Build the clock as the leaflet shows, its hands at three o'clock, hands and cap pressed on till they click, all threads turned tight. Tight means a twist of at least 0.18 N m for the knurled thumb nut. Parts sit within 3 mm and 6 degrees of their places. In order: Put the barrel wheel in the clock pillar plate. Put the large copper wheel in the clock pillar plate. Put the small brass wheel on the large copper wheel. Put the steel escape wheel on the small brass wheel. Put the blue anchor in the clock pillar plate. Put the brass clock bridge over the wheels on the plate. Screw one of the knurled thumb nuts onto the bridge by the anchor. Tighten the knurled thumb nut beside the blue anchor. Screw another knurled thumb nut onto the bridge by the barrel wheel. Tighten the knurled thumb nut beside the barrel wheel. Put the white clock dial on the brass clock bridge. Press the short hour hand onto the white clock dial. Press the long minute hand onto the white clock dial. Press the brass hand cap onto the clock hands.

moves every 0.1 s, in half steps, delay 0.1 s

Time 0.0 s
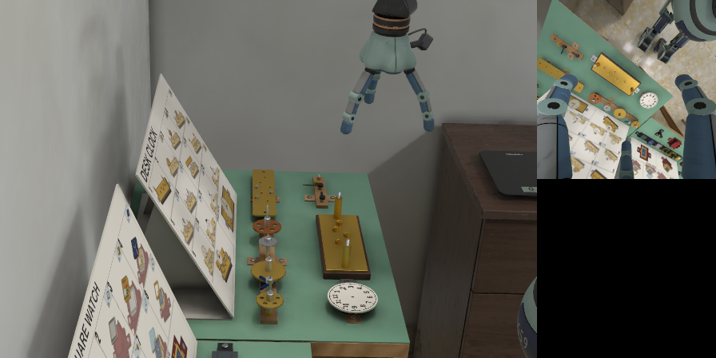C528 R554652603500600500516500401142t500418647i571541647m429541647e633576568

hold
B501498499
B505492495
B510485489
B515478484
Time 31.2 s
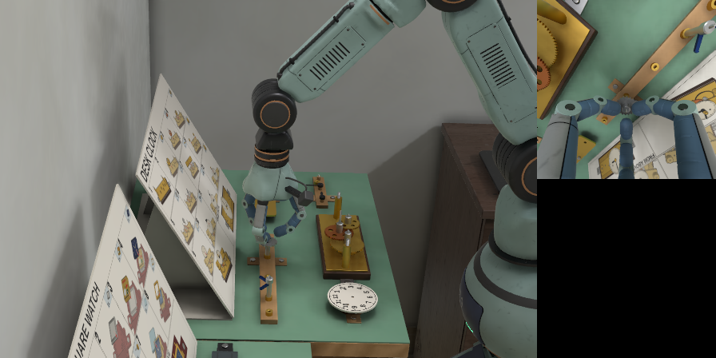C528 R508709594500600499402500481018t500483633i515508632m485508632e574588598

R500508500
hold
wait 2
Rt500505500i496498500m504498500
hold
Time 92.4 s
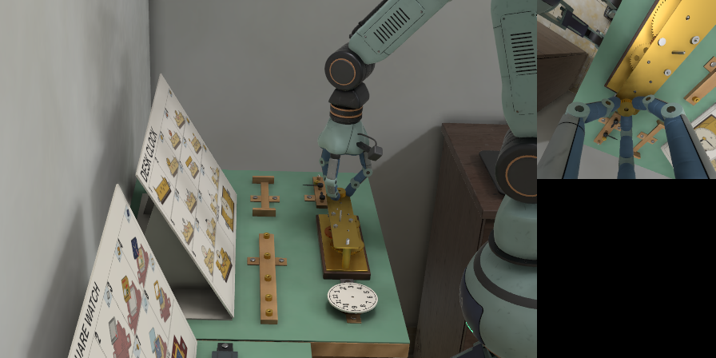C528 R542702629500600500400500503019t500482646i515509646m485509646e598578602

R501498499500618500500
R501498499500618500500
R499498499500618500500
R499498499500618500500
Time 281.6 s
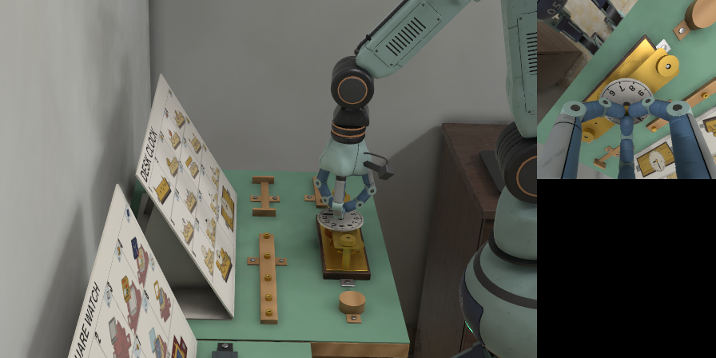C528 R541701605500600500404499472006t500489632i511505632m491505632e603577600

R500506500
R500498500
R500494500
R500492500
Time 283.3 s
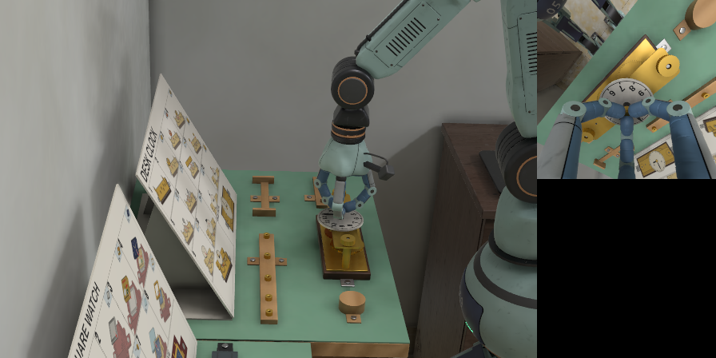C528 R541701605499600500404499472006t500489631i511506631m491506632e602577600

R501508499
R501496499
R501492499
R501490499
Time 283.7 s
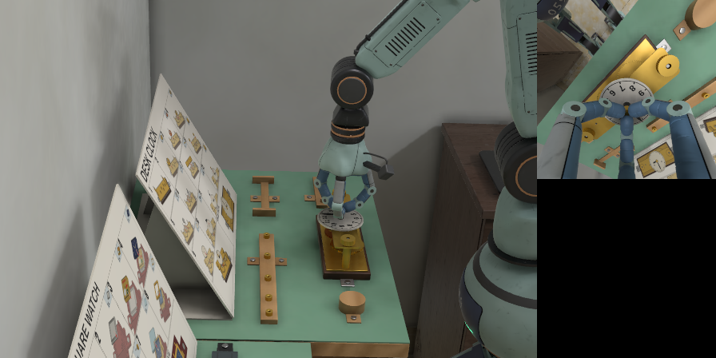C528 R541701605500600500404500472006t500489632i511505632m492506632e603577600

R500492500
hold
hold
hold
R500504500
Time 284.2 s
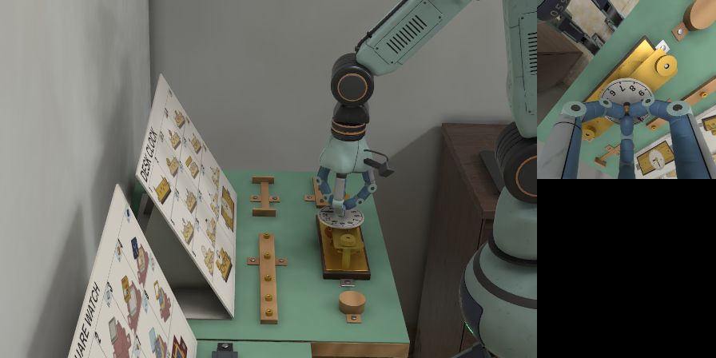C528 R541700605500600500404500472006t500489632i511506632m492506632e604576600

R500506500
R500504500
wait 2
R500502500
hold
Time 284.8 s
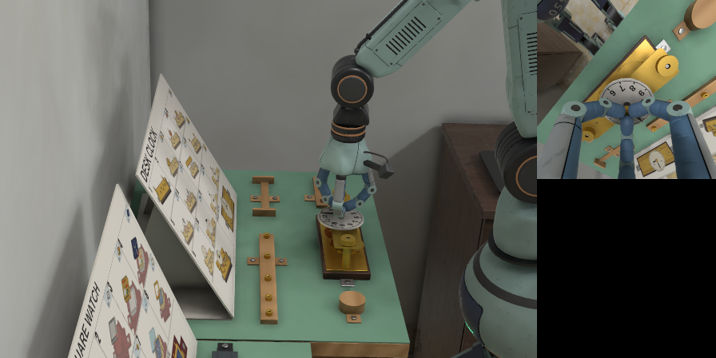C528 R541700605500600500404500472006t500489632i511506632m492506632e603577600

R500504500
hold
hold
hold
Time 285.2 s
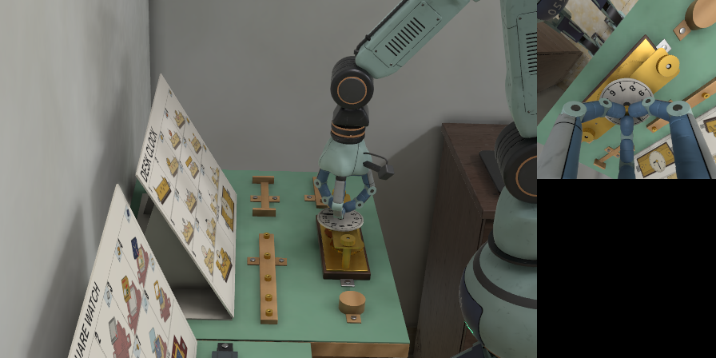C528 R541701605500600500404500472006t500489632i511506632m492506632e603577600

hold
Rt500509494i487493491m512492490
Rt500499500i499500500m501500500
Rt500498500i502501500m498501500
Rt500496500i504502500m496502500
Rt500489501i510506500m489506500
Rt500480501i519511504m479511502
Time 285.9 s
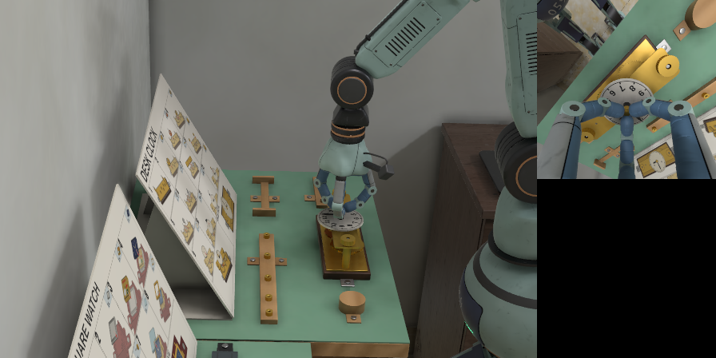C528 R541701605500600500404500472010t500487632i512506632m490507632e603577600

Rt500480508i526516515m474515514
Rt500473513i522514512m477513512
Rt500480511i517510508m482510509
hold
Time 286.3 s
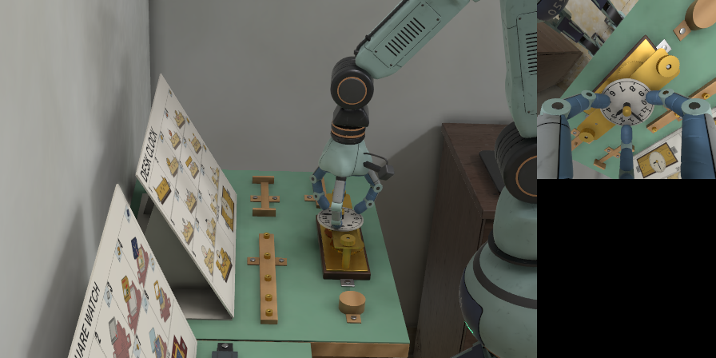C528 R541701605500600500404500472065t500462641i537521644m464521644e603577600

hold
Rt500498500
Rt500497500
hold
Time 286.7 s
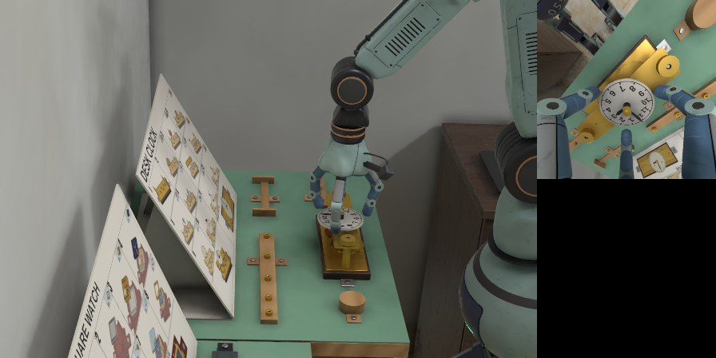C528 R541701605500600500404500472088t500449646i545526646m455526646e603577600

R500494500
R500484500
R500474500
R500464500
R507448501
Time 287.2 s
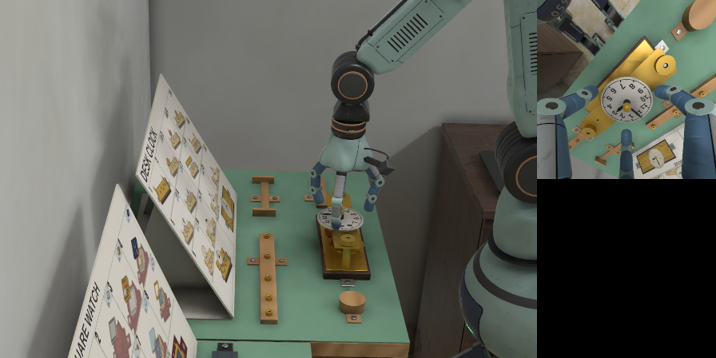C528 R541698605500600500404500472089t500448647i545526646m455526646e605576600

R516430501
R518430500
R517444499
R510466498
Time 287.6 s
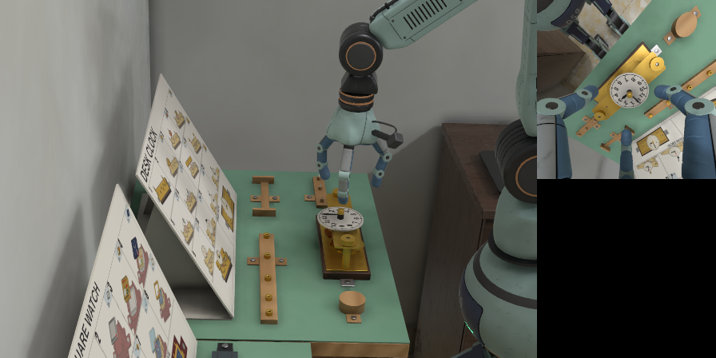C528 R544684605500600500404499472089t500448647i545526646m455526646e617575599

R503488500
hold
hold
hold
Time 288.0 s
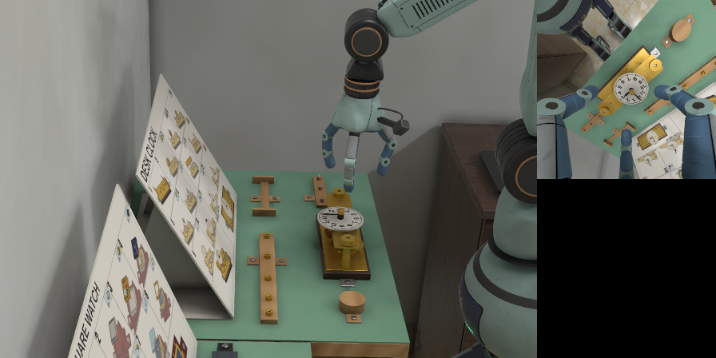C528 R545680605500600500404500472089t500448647i545526646m455526646e621575598

hold
hold
hold
hold
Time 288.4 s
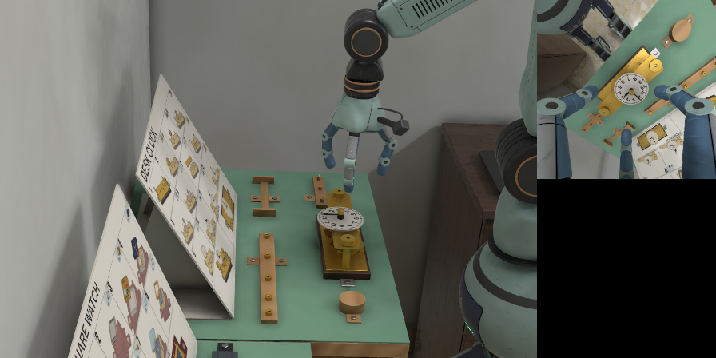C528 R545680605500600500404500472089t500448647i545526646m455526646e621575599

hold
hold
hold
hold
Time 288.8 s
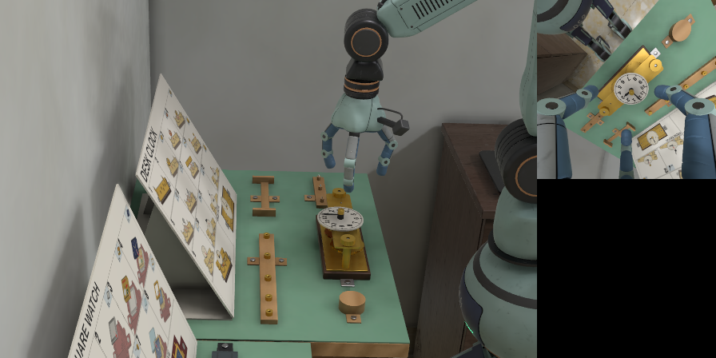C528 R545680605500600500404500472089t500448647i545526646m455526646e621575599

done
